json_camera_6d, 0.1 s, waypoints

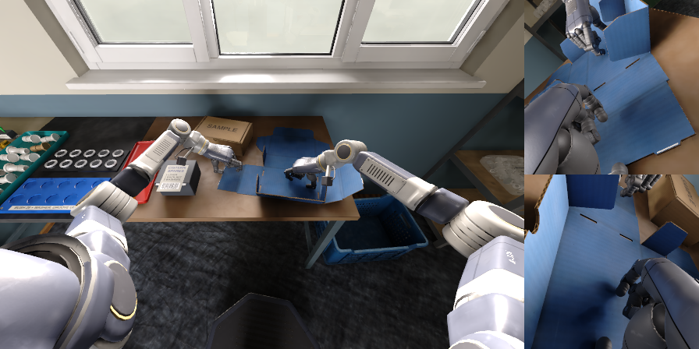R 140 36 718, -1 63 77, -88 -37 29, 34, tips 16 13 109, 15 80 110, 6 44 74, -10 40 67, -21 39 60. L -125 -8 749, 22 63 74, -97 10 21, 34, tips 16 -13 109, 15 -80 110, 6 -44 74, -10 -40 66, -21 -39 60. Base. Head 10 50. Camera 575, 0 -64 -77
{"right": {"position": [0.140, 0.036, 0.718], "rotation": [-0.474, 0.677, -0.563, -0.881, -0.373, 0.293], "gripper": 0.034, "thumb": [0.016, 0.013, 0.109], "index": [0.015, 0.080, 0.110], "middle": [0.006, 0.044, 0.074], "ring": [-0.010, 0.040, 0.067], "little": [-0.021, 0.039, 0.060]}, "left": {"position": [-0.125, -0.008, 0.749], "rotation": [-0.064, 0.767, -0.639, -0.972, 0.096, 0.212], "gripper": 0.034, "thumb": [0.016, -0.013, 0.109], "index": [0.015, -0.080, 0.110], "middle": [0.006, -0.044, 0.074], "ring": [-0.010, -0.040, 0.066], "little": [-0.021, -0.039, 0.060]}, "base": [0.000, 0.000, 0.000], "head": [0.173, 0.874]}

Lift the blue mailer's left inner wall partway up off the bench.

{"right": {"position": [0.141, 0.047, 0.732], "rotation": [-0.479, 0.669, -0.568, -0.878, -0.364, 0.312], "gripper": 0.037, "thumb": [0.020, 0.015, 0.111], "index": [0.012, 0.090, 0.114], "middle": [0.006, 0.044, 0.074], "ring": [-0.010, 0.040, 0.066], "little": [-0.021, 0.039, 0.060]}, "left": {"position": [-0.117, -0.006, 0.750], "rotation": [-0.067, 0.763, -0.642, -0.969, 0.102, 0.223], "gripper": 0.033, "thumb": [0.015, -0.013, 0.110], "index": [0.015, -0.081, 0.110], "middle": [0.006, -0.044, 0.074], "ring": [-0.010, -0.040, 0.066], "little": [-0.021, -0.039, 0.060]}, "base": [0.000, 0.000, 0.000], "head": [0.171, 0.874]}
